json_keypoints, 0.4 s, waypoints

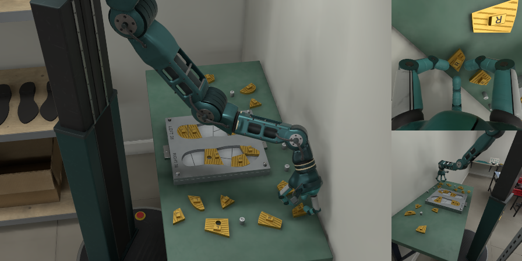R 603 -24 39, 0 0 -100, -76 65 0, 33, tips 0 -25 136, 22 12 136, -22 12 136. Base. Camera 629 -1075 1339, -24 67 -70, 94 33 0
{"arm": {"points": [602.7, -23.3, 159.3, 623.1, -41.1, 39.4, 582.5, -6.4, 39.2], "thumb": [0.0, -25.1, 136.5], "index": [21.6, 12.5, 136.1], "middle": [-21.5, 12.4, 136.4]}, "base": [0.0, 0.0, 0.000]}

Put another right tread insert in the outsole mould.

{"arm": {"points": [603.1, -23.1, 130.7, 623.1, -40.1, 10.5, 582.0, -5.2, 10.9], "thumb": [0.0, -24.3, 136.5], "index": [21.7, 12.5, 136.0], "middle": [-21.4, 12.2, 136.4]}, "base": [0.3, 0.0, 0.000]}
